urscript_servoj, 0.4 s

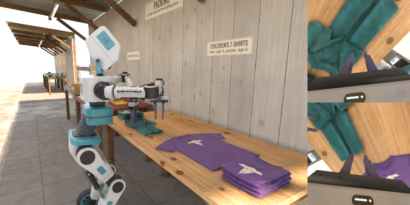R joints 92 48 -85 106 -87 95 1, 446 -217 121, 0 0 -100, 84 -54 0, 40. L joints 101 11 -106 112 -84 71 60, 319 -14 52, -2 -2 -100, -63 -77 3, 39. Torso joints 297. Base. Camera -250 -1566 506, 43 89 -18, 90 -43 0
servoj([1.6038, 0.8438, -1.4897, 1.8518, -1.5213, 1.6667, 0.0134]) # right
rq_move(175) # right
servoj([1.7674, 0.1836, -1.8506, 1.9631, -1.4580, 1.2479, 1.0455]) # left
rq_move(176) # left
set_torso([0.297])
set_base([0.000, 0.000, 0.0000])

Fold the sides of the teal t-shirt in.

servoj([1.5981, 0.8388, -1.4938, 1.8069, -1.5319, 1.6693, -0.0939]) # right
servoj([1.7391, 0.1706, -1.8689, 1.9606, -1.4906, 1.2220, 1.0367]) # left
set_base([0.000, 0.000, 0.0004])
